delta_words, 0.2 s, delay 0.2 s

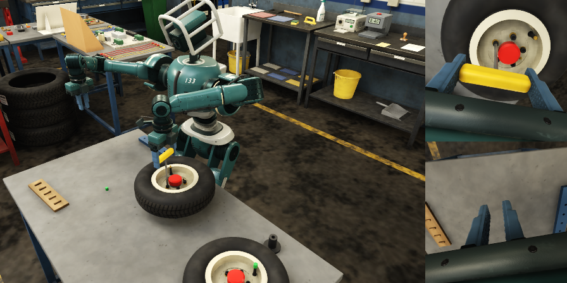R -577 679 1394, 0 100 -1, 65 0 76, 20. L -164 696 1005, 0 100 0, 52 0 86, 84. Base. Camera 922, 0 53 85, 100 -1 0

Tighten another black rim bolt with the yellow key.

R right 0 L down 7 cw 25 close 9 B500500500
